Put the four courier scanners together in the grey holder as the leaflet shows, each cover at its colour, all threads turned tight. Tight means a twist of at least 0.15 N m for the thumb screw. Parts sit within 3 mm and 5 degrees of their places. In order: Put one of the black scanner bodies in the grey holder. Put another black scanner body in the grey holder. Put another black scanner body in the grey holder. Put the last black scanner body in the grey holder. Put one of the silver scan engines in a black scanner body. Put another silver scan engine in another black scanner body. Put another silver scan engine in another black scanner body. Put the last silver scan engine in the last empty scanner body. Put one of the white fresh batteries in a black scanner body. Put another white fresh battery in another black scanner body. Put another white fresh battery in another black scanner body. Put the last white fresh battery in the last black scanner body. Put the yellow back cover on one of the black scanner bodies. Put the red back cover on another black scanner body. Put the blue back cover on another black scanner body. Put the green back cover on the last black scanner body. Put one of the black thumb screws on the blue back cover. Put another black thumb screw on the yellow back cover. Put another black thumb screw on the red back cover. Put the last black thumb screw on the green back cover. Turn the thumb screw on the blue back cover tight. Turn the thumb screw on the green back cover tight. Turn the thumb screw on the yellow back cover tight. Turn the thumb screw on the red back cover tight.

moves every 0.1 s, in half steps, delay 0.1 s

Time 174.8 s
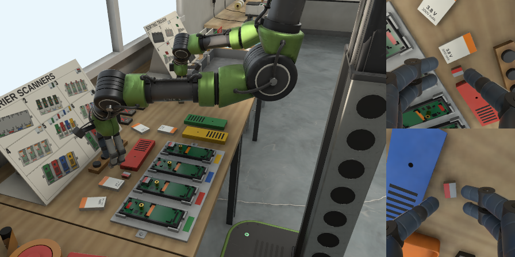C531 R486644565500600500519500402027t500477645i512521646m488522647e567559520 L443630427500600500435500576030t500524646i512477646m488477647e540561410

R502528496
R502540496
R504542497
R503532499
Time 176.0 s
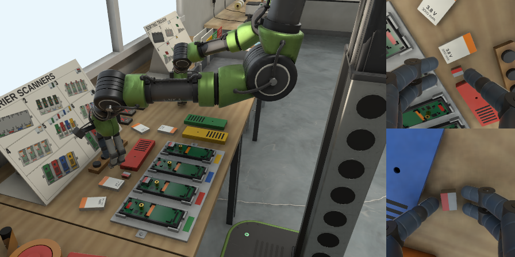C531 R486652565500600500519500402027t500478645i512521646m488521646e563558522 L443630427500600500435500576030t500524646i512477646m488477647e540561410

Rt500505499i500497500m500497500
hold
Rt500504499i500497499m500497499
R502496501t500503499i500496499m500497499
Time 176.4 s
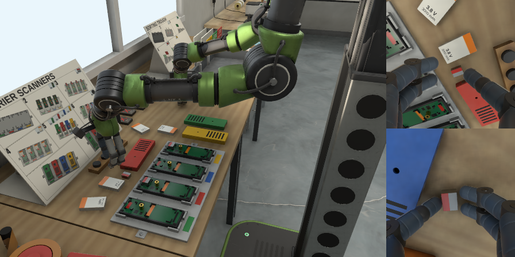C531 R486652565500600500519500402020t500482644i512519646m488519646e563558521 L443630427500600500435500576030t500524646i512477646m488477647e540561410

R502488501
R502476501i500498500m500498500
R501460485500496500500
R497444459500490500500t500502500
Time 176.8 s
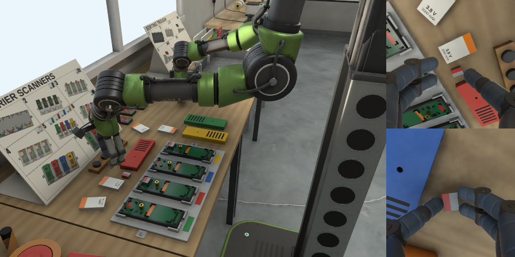C531 R486650565500600500519500402017t500483644i512516646m488517645e564558521 L443630427500600500435500576030t500524646i512477646m488477647e540561410

R494442424500480500500i500498500
R491452394500472500500m500498500
R490470373498468499500t500502500
R489486366498466499500i500497499
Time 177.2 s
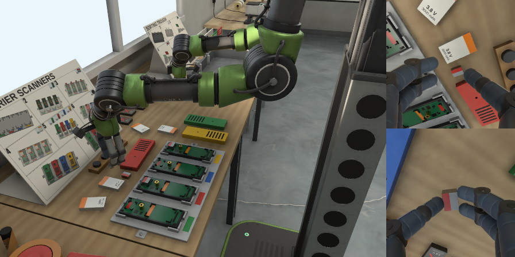C531 R484640547500600501534501406016t500483644i512516646m488516646e572560516 L443630427500600500435500576030t500524646i512477646m488477647e540561410

R488496363498464499500t500503499m500497499
R488500363498464499500
R488500363498464499500
R488500363497464501500
